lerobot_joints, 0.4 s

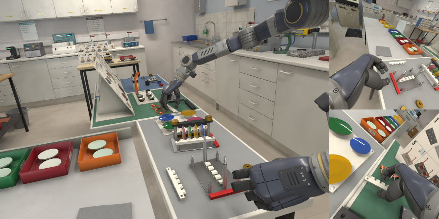R joints 86 72 -102 48 117 -45 -59, 438 -622 881, 0 -1 -100, 100 9 0, 36, tips 15 21 124, 24 72 126, 7 73 125, -10 40 66, -21 39 59. L joints 82 18 -86 104 56 -57 20, 473 89 963, 1 -76 -65, -100 -1 0, 18, tips 15 -30 125, 24 -63 125, 6 -63 125, -10 -40 66, -22 -39 60. Torso joints 658. Base. Camera 712 428 1274, -21 -91 -35, -96 25 -8
{"right_j1.pos": 85.8, "right_j2.pos": 72.5, "right_j3.pos": -101.7, "right_j4.pos": 48.0, "right_j5.pos": 117.2, "right_j6.pos": -44.5, "right_j7.pos": -58.7, "right_grip.pos": 38, "right_thumb_x.pos": 15.2, "right_thumb_y.pos": 21.2, "right_thumb_z.pos": 124.4, "right_index_x.pos": 23.9, "right_index_y.pos": 72.1, "right_index_z.pos": 125.5, "right_middle_x.pos": 6.7, "right_middle_y.pos": 72.7, "right_middle_z.pos": 125.4, "right_ring_x.pos": -9.7, "right_ring_y.pos": 39.7, "right_ring_z.pos": 66.1, "right_little_x.pos": -21.2, "right_little_y.pos": 39.4, "right_little_z.pos": 59.1, "left_j1.pos": 81.6, "left_j2.pos": 18.3, "left_j3.pos": -85.6, "left_j4.pos": 103.7, "left_j5.pos": 56.0, "left_j6.pos": -57.0, "left_j7.pos": 19.8, "left_grip.pos": 19, "left_thumb_x.pos": 15.0, "left_thumb_y.pos": -30.2, "left_thumb_z.pos": 124.6, "left_index_x.pos": 23.6, "left_index_y.pos": -63.2, "left_index_z.pos": 124.9, "left_middle_x.pos": 6.0, "left_middle_y.pos": -63.0, "left_middle_z.pos": 124.9, "left_ring_x.pos": -9.9, "left_ring_y.pos": -40.0, "left_ring_z.pos": 65.9, "left_little_x.pos": -21.6, "left_little_y.pos": -39.4, "left_little_z.pos": 59.8, "t1.pos": 657.6, "forward.pos": 0.0, "left.pos": 0.0, "turn_left.pos": 0.0}

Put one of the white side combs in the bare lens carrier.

{"right_j1.pos": 84.5, "right_j2.pos": 71.1, "right_j3.pos": -99.4, "right_j4.pos": 44.6, "right_j5.pos": 118.5, "right_j6.pos": -48.0, "right_j7.pos": -64.7, "right_grip.pos": 37, "right_thumb_x.pos": 15.3, "right_thumb_y.pos": 21.0, "right_thumb_z.pos": 124.9, "right_index_x.pos": 23.6, "right_index_y.pos": 71.4, "right_index_z.pos": 125.7, "right_middle_x.pos": 6.7, "right_middle_y.pos": 72.7, "right_middle_z.pos": 125.3, "right_ring_x.pos": -9.7, "right_ring_y.pos": 39.7, "right_ring_z.pos": 66.2, "right_little_x.pos": -21.0, "right_little_y.pos": 39.5, "right_little_z.pos": 59.2, "left_j1.pos": 81.6, "left_j2.pos": 18.3, "left_j3.pos": -85.5, "left_j4.pos": 103.6, "left_j5.pos": 56.0, "left_j6.pos": -57.0, "left_j7.pos": 19.8, "left_grip.pos": 19, "left_thumb_x.pos": 15.0, "left_thumb_y.pos": -30.0, "left_thumb_z.pos": 123.9, "left_index_x.pos": 23.6, "left_index_y.pos": -63.2, "left_index_z.pos": 124.9, "left_middle_x.pos": 6.0, "left_middle_y.pos": -62.6, "left_middle_z.pos": 124.9, "left_ring_x.pos": -10.0, "left_ring_y.pos": -40.1, "left_ring_z.pos": 66.0, "left_little_x.pos": -21.3, "left_little_y.pos": -39.5, "left_little_z.pos": 59.5, "t1.pos": 657.6, "forward.pos": 0.0, "left.pos": -0.1, "turn_left.pos": 0.0}
